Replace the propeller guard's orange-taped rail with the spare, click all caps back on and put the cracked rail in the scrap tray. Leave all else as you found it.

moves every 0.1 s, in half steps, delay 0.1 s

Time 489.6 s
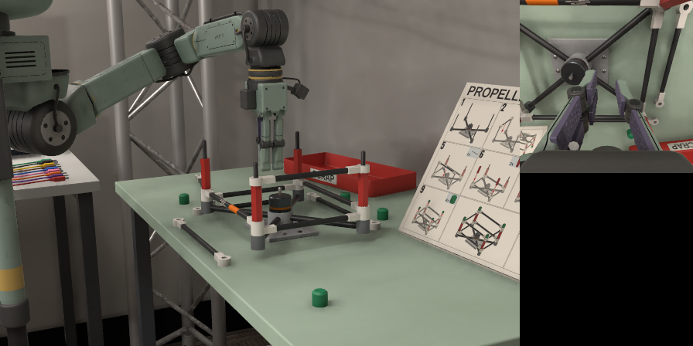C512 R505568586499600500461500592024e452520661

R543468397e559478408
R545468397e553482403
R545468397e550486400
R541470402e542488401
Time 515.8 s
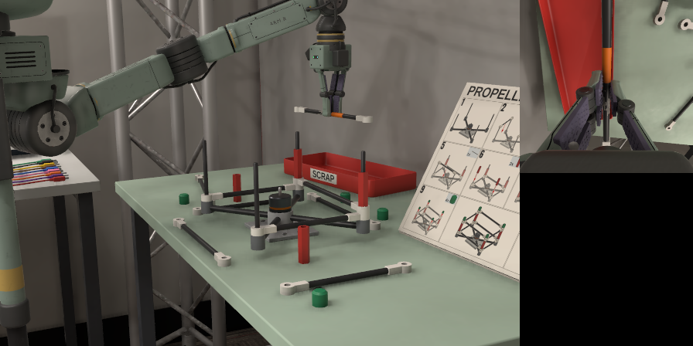C512 R543555671499600498415498447009e458524656

R523532536504498499500
R515556517
R507574504e478534546
R502586500
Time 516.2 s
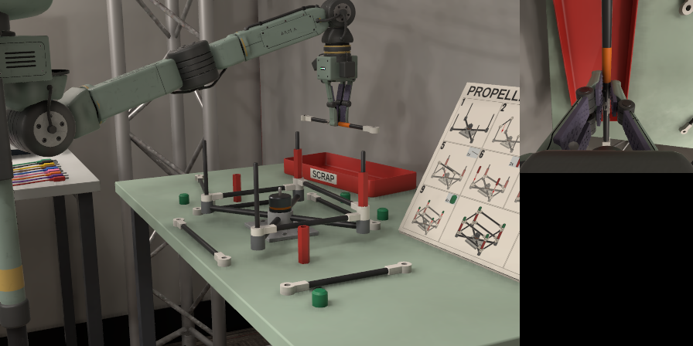C512 R546564678499600500416500446009e465527649

R500584498
R503566497
R502544498
R500520500
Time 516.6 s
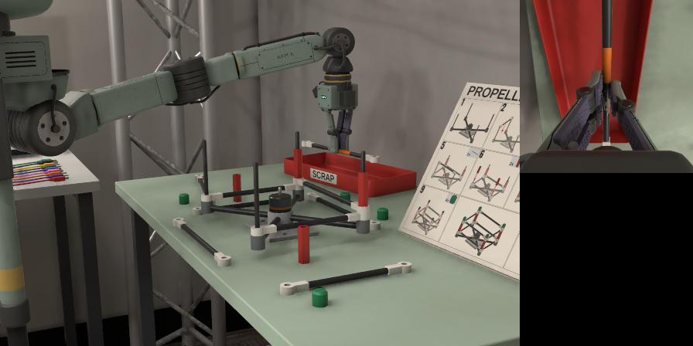C512 R547579677500600500416500446009e460535658

hold
R500500498
hold
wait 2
R500522500
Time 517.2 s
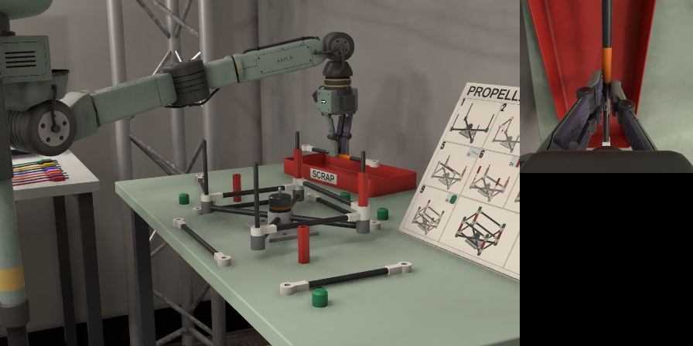C512 R547581677500600500416500446009e460536659

R500542500
R500554500
R500548500e494518511
R500538500
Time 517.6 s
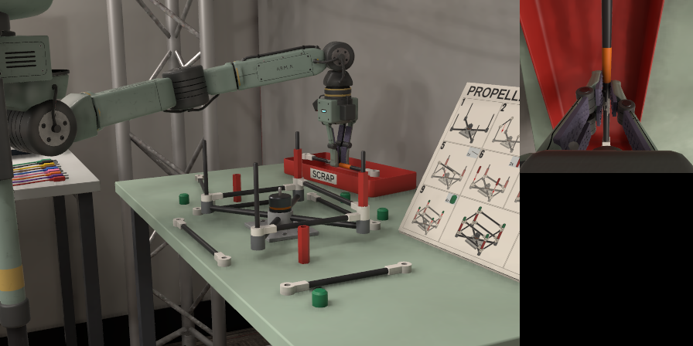C512 R547588677500600500416500446009e459540661

R500526500
R500514500
hold
hold
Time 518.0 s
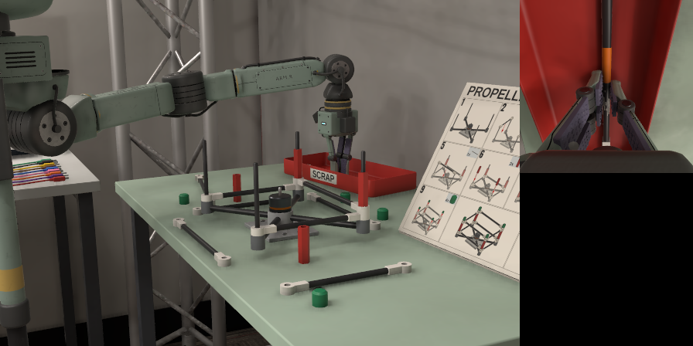C512 R547594677500600500416500446009e458543662

R500500500500500500512
hold
hold
hold
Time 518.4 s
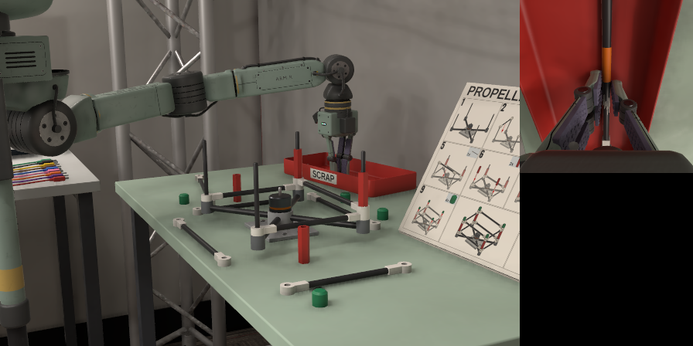C512 R547594677500600500416500446015e458543662

hold
hold
R498496500
R496478499
R492458498500500500503
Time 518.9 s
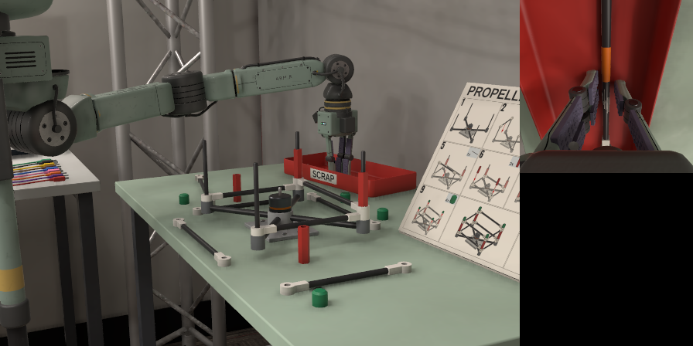C512 R546594677500600500416500446021e458543662

R473440492500504500500
R451438490500508500500
R425456486500510500500e425480562
R410482481500512500500e408490568
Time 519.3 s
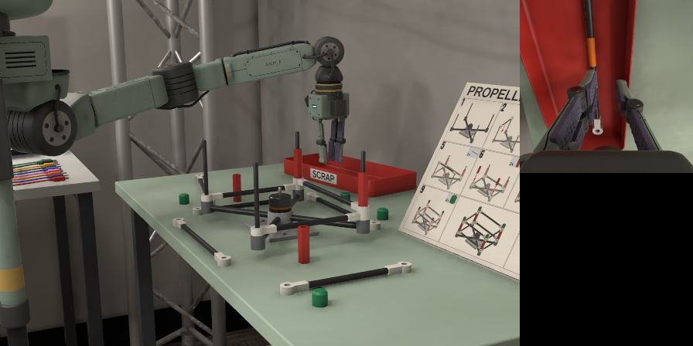C512 R540582676500600501414501449024e453538667

R397500476498516502500e400500567
R391508475498516502500e400506558
R387510474498516502500e397512552
R387510476498516502500e401514542
